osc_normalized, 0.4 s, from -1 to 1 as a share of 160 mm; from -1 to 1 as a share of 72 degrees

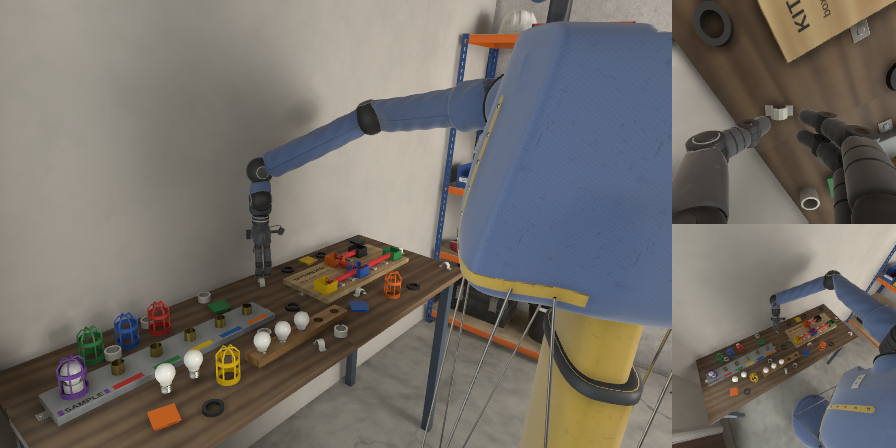R 810 -407 62, 0 0 -100, -52 85 0, 36, tips 0 -30 176, 15 28 178, -15 28 178. Base. Camera 239 964 744, 21 -92 -32, -97 -23 5

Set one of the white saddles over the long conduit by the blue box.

[-0.001, -0.047, -0.074, -0.006, -0.004, 0.042, 0.45, 0.000, -0.022, 0.001, 0.000, 0.018, 0.000, 0.000, 0.022, 0.001, 0.000, 0.000, 0.000]
